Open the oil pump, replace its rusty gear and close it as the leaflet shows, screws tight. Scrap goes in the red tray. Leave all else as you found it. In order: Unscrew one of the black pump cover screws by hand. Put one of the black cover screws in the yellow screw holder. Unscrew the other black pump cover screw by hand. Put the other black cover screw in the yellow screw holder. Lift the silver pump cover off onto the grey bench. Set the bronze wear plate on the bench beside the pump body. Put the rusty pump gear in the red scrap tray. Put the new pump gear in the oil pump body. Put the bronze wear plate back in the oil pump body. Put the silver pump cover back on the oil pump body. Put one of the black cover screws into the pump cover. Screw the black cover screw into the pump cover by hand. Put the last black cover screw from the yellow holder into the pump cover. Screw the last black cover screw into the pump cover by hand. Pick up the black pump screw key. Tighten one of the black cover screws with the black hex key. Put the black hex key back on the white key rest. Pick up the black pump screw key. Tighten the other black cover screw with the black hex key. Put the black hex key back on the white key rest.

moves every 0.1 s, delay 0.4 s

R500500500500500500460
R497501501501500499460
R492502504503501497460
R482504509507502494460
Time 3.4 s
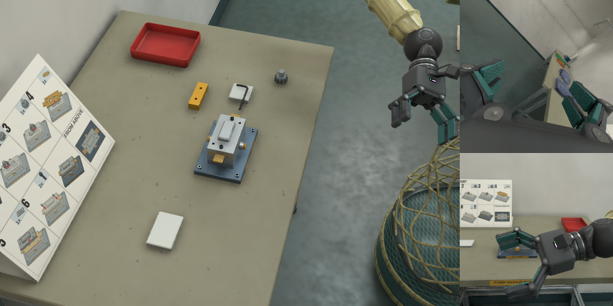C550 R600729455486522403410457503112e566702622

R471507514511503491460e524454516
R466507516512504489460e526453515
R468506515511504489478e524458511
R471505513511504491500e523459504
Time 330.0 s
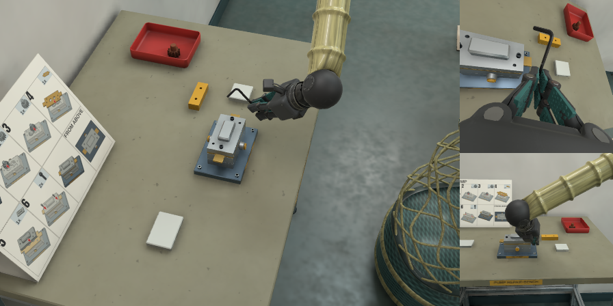C550 R515761504446572543553489584004e573668585

R492508519474524507500
R494506513482516504500
R497503507492508502500
R498501502496505501500
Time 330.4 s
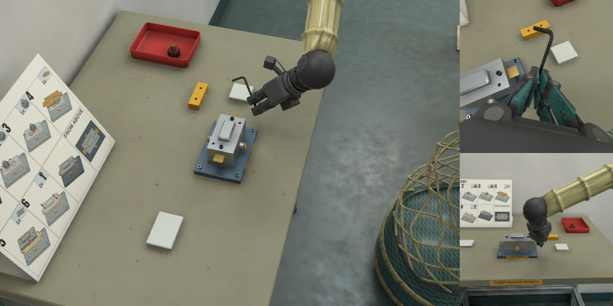C550 R514764512448580531578530555004e572673602

R498501501496504501500
R498501503496504500500
R498501504496504500500e498510509
R498501503496504501500e496516512
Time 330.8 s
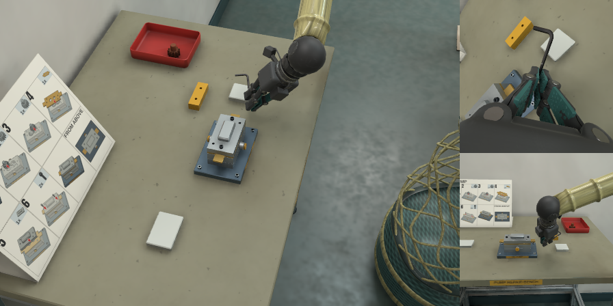C550 R511767518449583522585546524004e573679614

R498502503497504501500e494522513
R499502500497503501500e489541516
R499502500496503501500e486562522
R497502504496504501500e488565522
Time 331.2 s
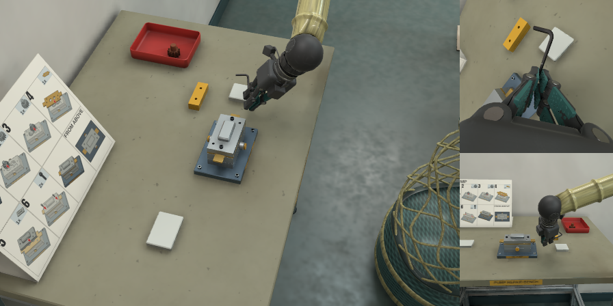C550 R510767519450584520586548516004e572681617

R496502506496505501500e491558515
R497501505496505501500e494550510
R498503503496505501500e495553507
R496504504495506501500e496563505
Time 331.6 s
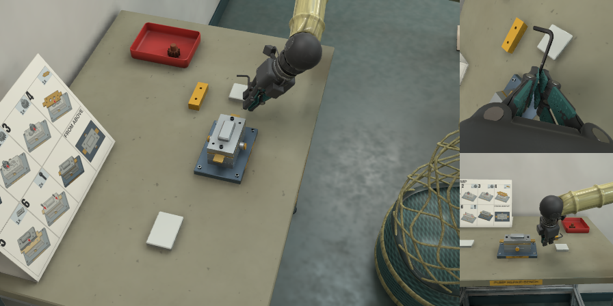C550 R510768519450585518587549509004e568699624

R495506505494507502500
R495506506494507502500
R497504505494507502500e502564496
R497505505494507501500e504567494
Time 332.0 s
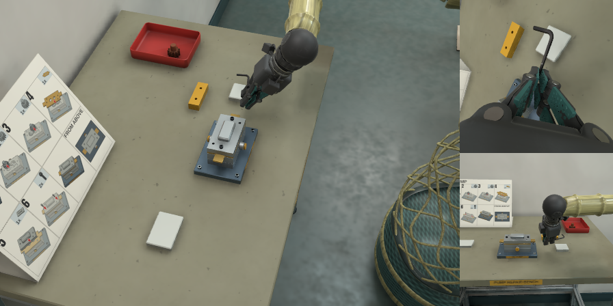C550 R509768522451586516587550499004e565722629

R495508506495506501500e505553492
R497508504497504501500e504533494
R500510500499502501500e503517498
R500508499e501507498
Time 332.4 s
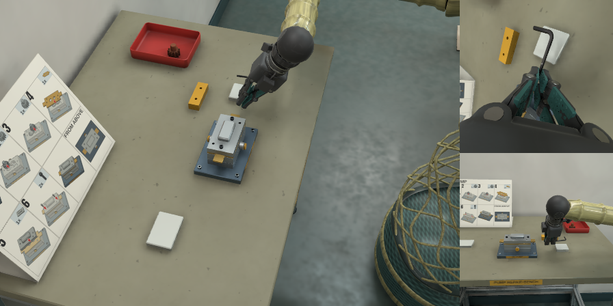C550 R507770524451586512585550485004e565748630

R501505499
hold
hold
R500500500
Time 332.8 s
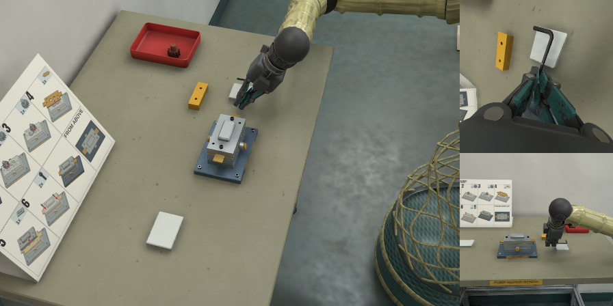C550 R505774526451587511583550477004e567764629

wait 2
R500503499
R501506499
R501507499
R500505500e502508500
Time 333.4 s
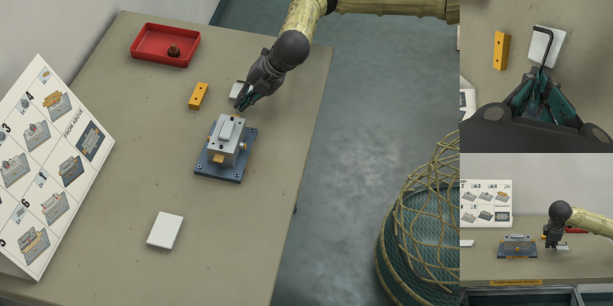C550 R505775526451586511583550477004e567764629

R500503500e501506499
R500502499500500500510
R501501499500500500507
hold
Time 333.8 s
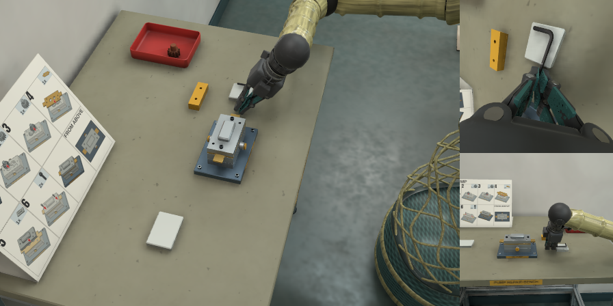C550 R505778526451586511583550477004e568765629

R500500500
hold
hold
hold
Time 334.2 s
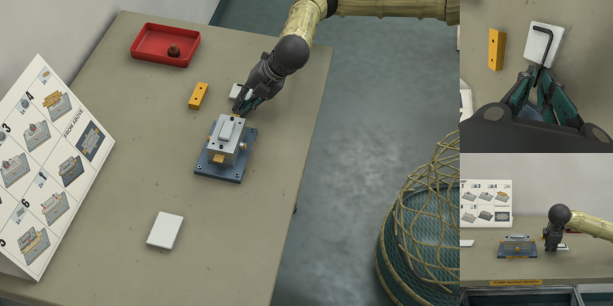C550 R505779526451587510583550477013e568767628

R503495499
R506489499e499500497
R510482498e498501494
R512477498e497499493
R513469501e496492495
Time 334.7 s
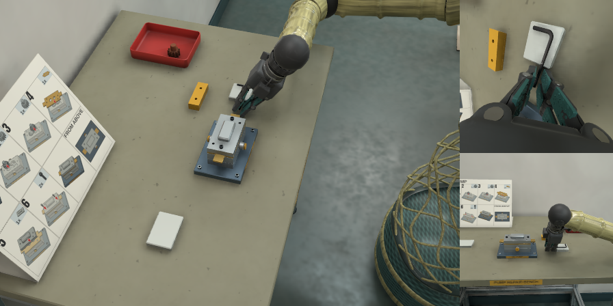C550 R505779526451587510583550477013e568767628

R514461505500501500540e496487498
R515455507500500500540e496481502
R510465506500499500540e497480504
R504483503500499500540
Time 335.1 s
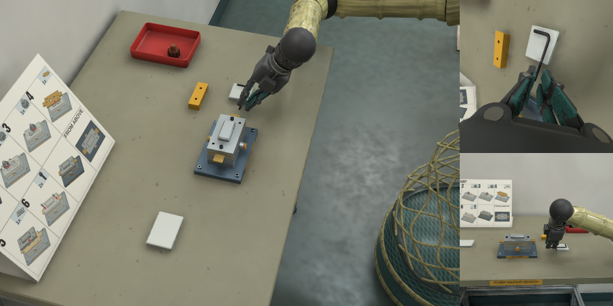C550 R509772525451586510583550477013e567767627

R500497501500500499540
R499501500500500499540
R500500500500500500532
hold
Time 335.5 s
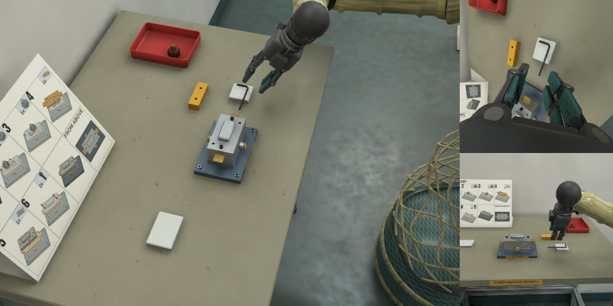C550 R515755528450586510583550477050e566760627

hold
hold
hold
hold
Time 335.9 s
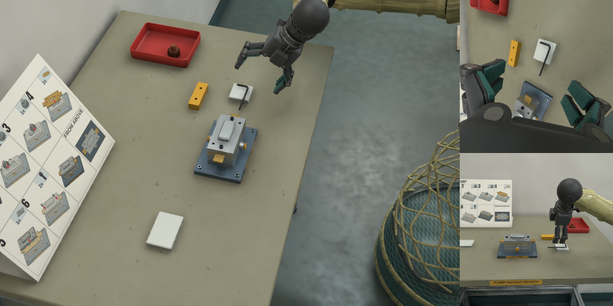C550 R515754528451587509584550477112e566759627

hold
hold
hold
hold
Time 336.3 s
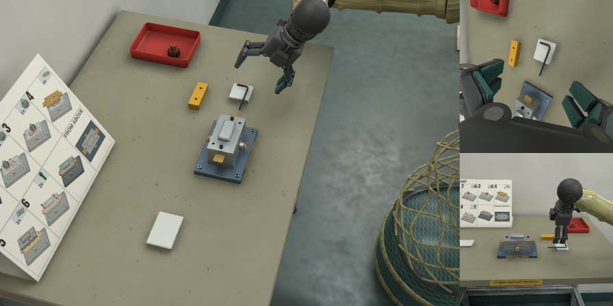C550 R515754528451587509584550477112e566759627

hold
hold
hold
hold
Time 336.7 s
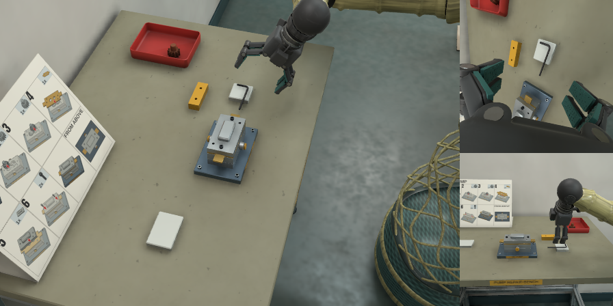C550 R515754528451587509584550477112e566759627

done
